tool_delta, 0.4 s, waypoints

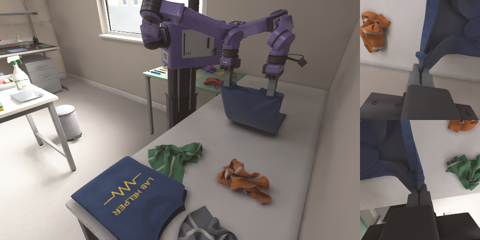R 224 325 900, 3 100 -2, -58 0 -81, 7. L 385 326 789, 5 100 -3, 58 0 81, 8. Base. Camera 1416, 0 50 86, 100 0 0

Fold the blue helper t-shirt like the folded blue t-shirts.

R500514495496500500501 L499487495504500500499 B500500500
